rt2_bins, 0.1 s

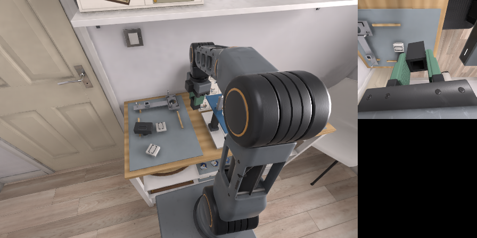R 447 -43 312, -1 1 -100, -99 -15 0, 31. Base. Head -15 50. Camera 14 146 738, 62 -17 -77, -26 -97 0

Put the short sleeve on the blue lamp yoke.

0 132 113 139 128 128 123 255 128 128 128 128 128
